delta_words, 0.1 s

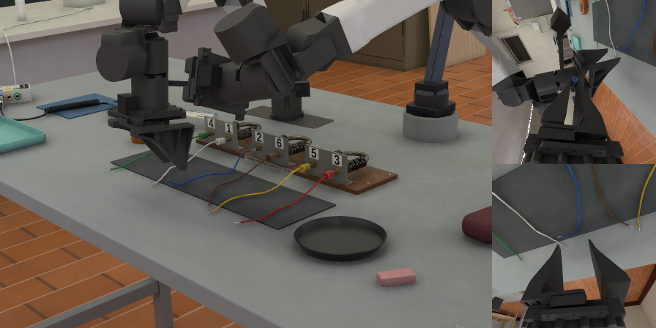R -132 426 1246, -6 100 -7, 57 -2 -82, 50. L -70 311 1195, -70 25 67, -11 89 -45, 11. Camera 1293, -1 33 94, 100 4 0

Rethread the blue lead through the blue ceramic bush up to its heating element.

R right 1 down 1 away 2 tipaway 1 L close 3
